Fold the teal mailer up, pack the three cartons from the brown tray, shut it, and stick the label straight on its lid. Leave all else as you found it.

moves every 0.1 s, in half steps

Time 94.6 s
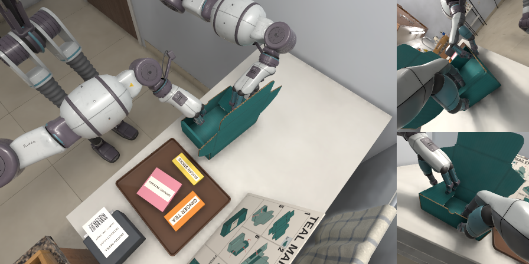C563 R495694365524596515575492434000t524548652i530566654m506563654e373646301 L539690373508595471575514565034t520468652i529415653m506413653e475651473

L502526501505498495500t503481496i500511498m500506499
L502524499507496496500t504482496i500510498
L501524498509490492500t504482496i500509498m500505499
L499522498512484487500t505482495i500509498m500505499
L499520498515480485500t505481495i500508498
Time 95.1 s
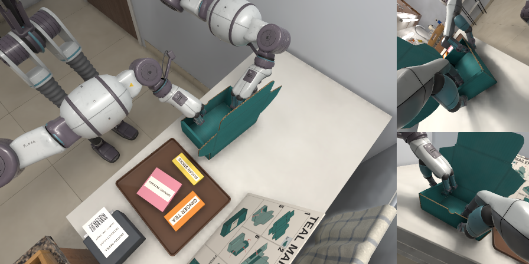C563 R495694365524596515574492434000t524548652i530566655m506563654e373646301 L540693374518596481569501572018t519461650i529424652m506421652e473653476

L499516498509484492500t505481496i500508499m500504500
L502514499502492501500t506480495i500509499m500504500
L504514501496500507500t507478493i500511497m500505499
L506514502493502509500t507476492i500513496m500507498
L506514502493502509500t508475492i500514496m500508498
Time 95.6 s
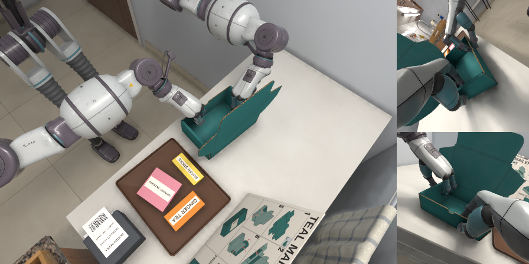C563 R495694365524596515574492434000t524548652i530566655m506563654e373646301 L540693374517596480566504575016t519459651i529424652m506422653e473654478

L506512502493502509500
L508512502493504509500t508474491i500515495m501509497
L508512502493502509500
L506510502493502509500t508474490i500517494m501510496
L506508502493502509500
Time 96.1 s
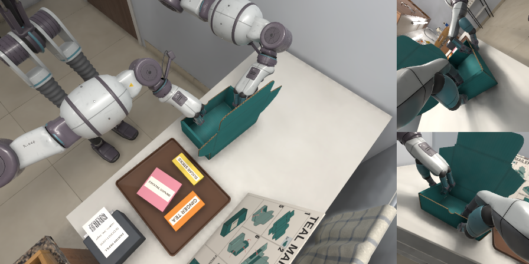C563 R495694365524596515574492434000t524548652i530566655m506563654e373646301 L540693375510596473567513573014t520457651i530424653m506422654e473653476

L506508502494502507500t508473490i499518494m500511495
L505508504496502507500
Lt508473490i499519493
hold
hold
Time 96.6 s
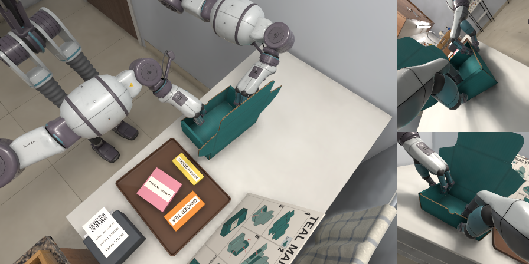C563 R495694365524596515575492434000t524548652i530566654m506563654e373646301 L541693375507595471568517572010t520455651i530426653m506424653e473653475

hold
L501506498t508473489i499517493m501512495
hold
L499506498t506481493i500510496m500508497
L497506497503498497500t502494498i501503499m499502499
L495508495507496491500t500500499i501500500m500499500
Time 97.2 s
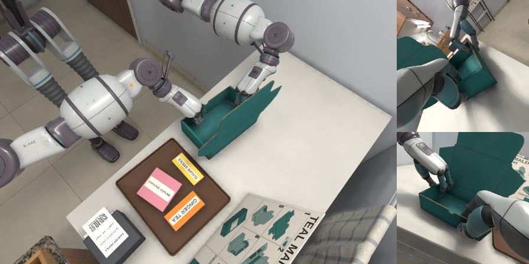C563 R495694365524596515575492434000t524548652i530566654m506563654e373646301 L541693375508596472568515572005t520454651i530430652m506427652e473653476

L494510492509496490500t501500500i500499500
L494510492509496490500t501500500i500498500m500498500
L496510493509496490500i500498500m500498500
L496510493511496491500t501499499i500498500m500497500
L496510493511496491500t502498499m500499500
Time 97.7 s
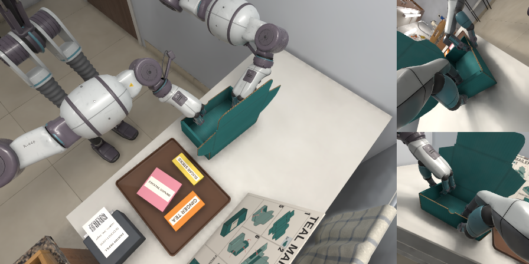C563 R495694365524596515574492434000t524548652i530566654m506563654e373646301 L540694374518596481566502575013t519459651i530428652m506424652e472654478

L496508493509498492500t503504502i500494503m500498503
L499506496502500499500t502504502i500496503m500500503
L502504499496500505500i500499502m500502502
L506502502493502509500t501495499i500500499m500499499
L508502502493504509500t502483496i500508497m500504498
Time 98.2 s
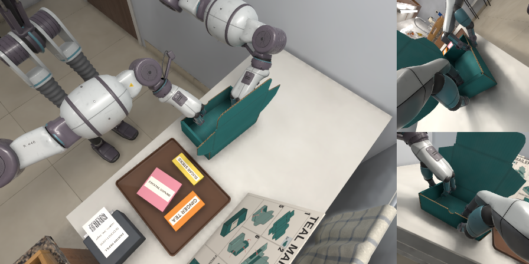C563 R495694365524596515574492434000t524548652i530566654m506563654e373646301 L539694374519597482565501576019t521463653i530424654m506424654e472654478

L508502502493502509500t503476493i500513496m500506497
L506500502491502508500
L502500501491504508500t504472489i500512495m500507497
L502500499493504509500t504470487i499514493m500508497
L502502499493502509500t504469487i499516493m500509497
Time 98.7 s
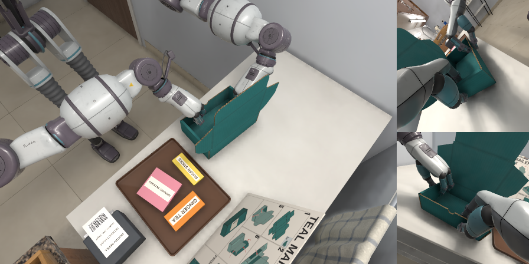C563 R495694366524596515574492434000t524548652i530566654m506563654e373646301 L541694375512596475567511573005t521454651i530432652m506427652e473654477

L502502499494502507500
L504500499494502507500
L504498499496502507500i500517493
L503500497496502505500
hold
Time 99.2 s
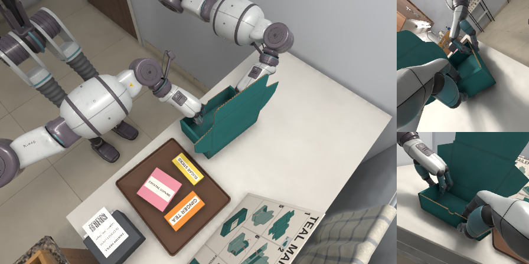C563 R495694366524596515574492434000t524548652i530566654m506563654e373646301 L541693375506595471568517571004t521454652i530431653m505427653e473653476

hold
L501502496502498499500
L501510496509496492500
L499518496515494485500
L497526495518494482500
